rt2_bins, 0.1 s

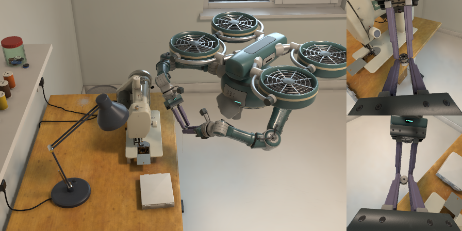R 351 -110 168, 5 67 -74, 100 -8 0, 19. L 352 -96 145, -7 -85 -52, -100 8 0, 23. Camera 1572 931 1396, -60 -54 -59, -68 74 0

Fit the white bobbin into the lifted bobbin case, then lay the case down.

0 128 128 127 128 128 128 255 128 128 128 128 128 128 254
